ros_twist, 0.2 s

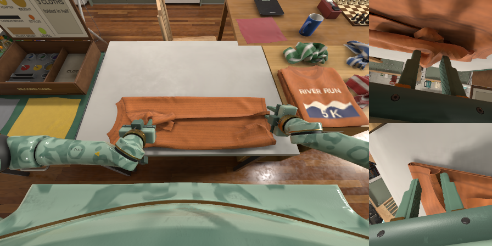R 462 -360 797, 75 -1 -66, -66 2 -75, 30. L 402 155 820, 78 1 -63, 1 100 3, 30. Base. Head 0 63. Camera 133 0 1343, 45 0 -89, 0 -100 0

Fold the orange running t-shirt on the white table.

right_twist: {linear: {x: -0.046, y: 0.000, z: 0.021}, angular: {x: 0.00, y: 0.21, z: 0.00}}
right_gripper: {position: 0.034}
left_twist: {linear: {x: -0.045, y: -0.001, z: 0.019}, angular: {x: 0.00, y: 0.16, z: 0.00}}
left_gripper: {position: 0.034}
cmd_vel: {linear: {x: 0.000, y: 0.000}, angular: {z: 0.00}}
head: {pan: 0.00, tilt: 0.00}
